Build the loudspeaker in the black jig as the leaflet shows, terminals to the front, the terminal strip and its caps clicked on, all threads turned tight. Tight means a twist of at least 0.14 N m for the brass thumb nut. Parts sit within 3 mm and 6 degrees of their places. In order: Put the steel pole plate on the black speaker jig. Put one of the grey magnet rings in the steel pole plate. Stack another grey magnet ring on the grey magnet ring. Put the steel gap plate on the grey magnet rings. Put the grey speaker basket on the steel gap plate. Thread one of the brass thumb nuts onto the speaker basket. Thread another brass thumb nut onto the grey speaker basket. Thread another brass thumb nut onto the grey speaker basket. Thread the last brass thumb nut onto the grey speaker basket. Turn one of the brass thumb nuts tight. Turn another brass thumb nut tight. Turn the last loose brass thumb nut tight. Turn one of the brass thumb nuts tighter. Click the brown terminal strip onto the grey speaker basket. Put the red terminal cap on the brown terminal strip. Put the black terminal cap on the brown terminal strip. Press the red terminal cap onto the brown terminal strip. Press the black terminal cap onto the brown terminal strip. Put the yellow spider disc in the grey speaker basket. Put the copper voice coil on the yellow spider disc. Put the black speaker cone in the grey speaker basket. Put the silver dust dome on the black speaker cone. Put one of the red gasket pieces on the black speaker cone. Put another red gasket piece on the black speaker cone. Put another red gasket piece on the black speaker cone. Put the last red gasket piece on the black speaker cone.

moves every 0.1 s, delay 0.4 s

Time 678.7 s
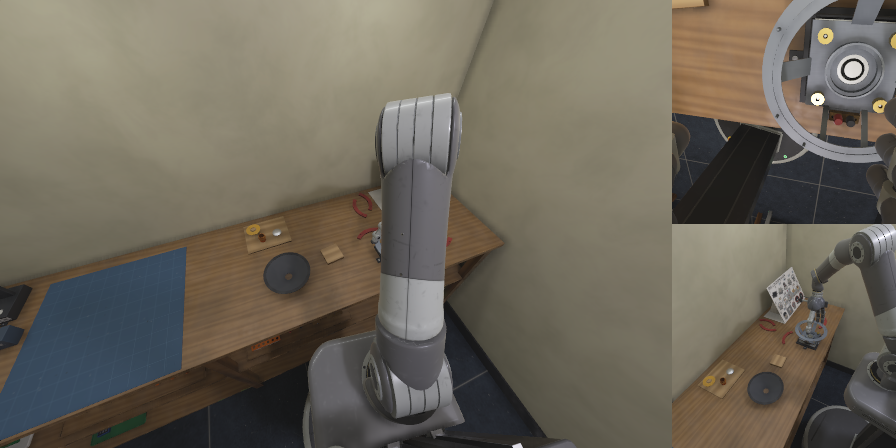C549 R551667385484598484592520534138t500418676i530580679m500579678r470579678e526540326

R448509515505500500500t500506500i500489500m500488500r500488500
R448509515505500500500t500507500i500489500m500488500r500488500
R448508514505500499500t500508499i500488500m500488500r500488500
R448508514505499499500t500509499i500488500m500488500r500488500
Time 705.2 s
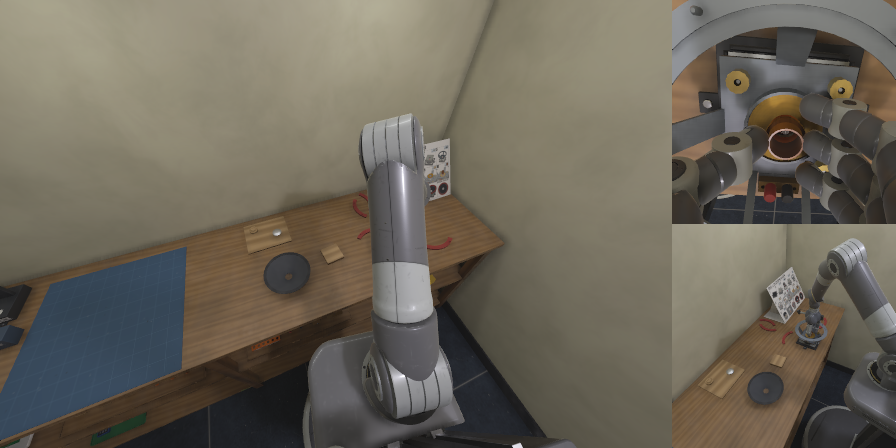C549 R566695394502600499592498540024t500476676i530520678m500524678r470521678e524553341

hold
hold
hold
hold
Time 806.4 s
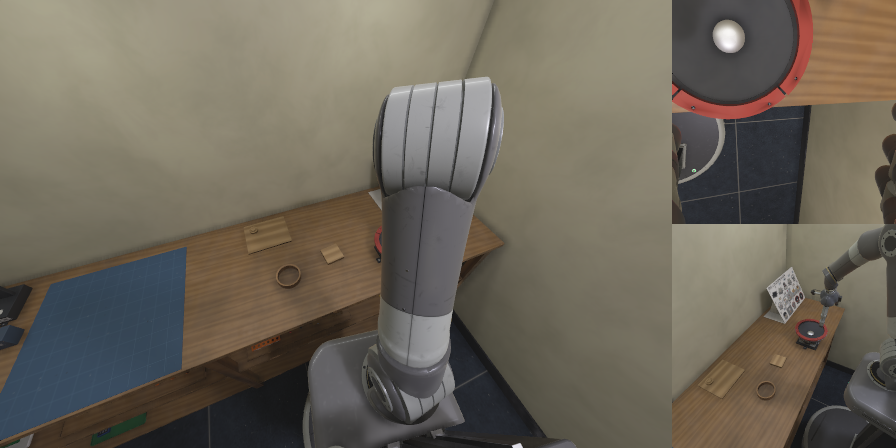C549 R580654381527596510589472535152t500407676i530590678m500590678r470591678e523529304

done
